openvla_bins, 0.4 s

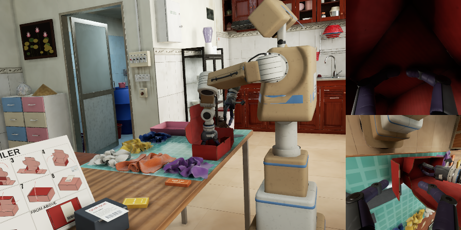R 320 39 1791, -21 93 -32, -46 -38 -80, 64, tips 0 -40 140, 0 40 141. L 202 214 1648, 9 94 32, -94 19 -29, 11, tips 0 14 127, 0 -14 129. Base. Camera 1287, -7 -98 -16

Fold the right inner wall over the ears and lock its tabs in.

139 146 155 125 125 129 105 128 133 123 128 122 121 128 130 128 128 128 128 29 128 128 128 128 128 128 128 128 128
